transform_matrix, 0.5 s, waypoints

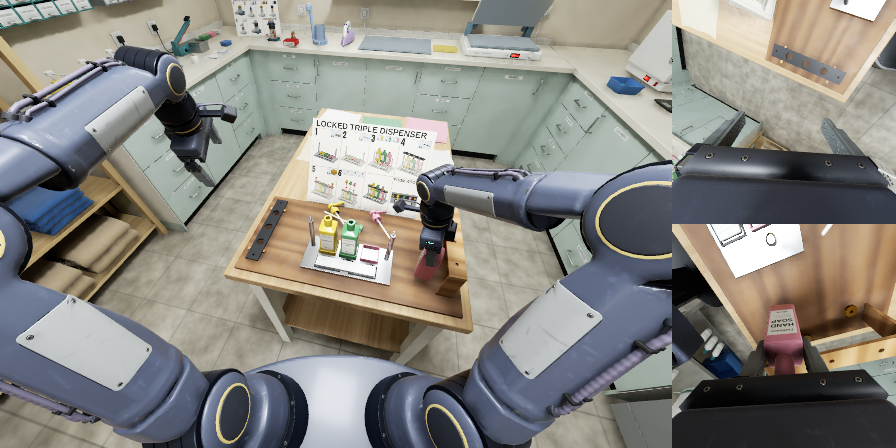R 403 -250 135, -11 -22 -97, 90 -44 0, 48. L 535 303 329, 35 7 -93, -93 -3 -36, 110. Base. Camera 50 1 673, 64 1 -77, 1 -100 0
right matrix: 0.424 0.899 -0.105 0.403 0.873 -0.437 -0.216 -0.250 -0.240 0.000 -0.971 0.135; gripper: 0.048
left matrix: 0.059 -0.933 0.354 0.535 -0.997 -0.034 0.074 0.303 -0.057 -0.357 -0.932 0.329; gripper: 0.110
base: 0.000 0.000 0.000

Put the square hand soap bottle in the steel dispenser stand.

right matrix: -0.110 0.993 0.031 0.373 0.964 0.115 -0.239 -0.197 -0.241 0.004 -0.971 0.160; gripper: 0.038
left matrix: 0.058 -0.933 0.354 0.535 -0.997 -0.035 0.074 0.302 -0.056 -0.357 -0.932 0.329
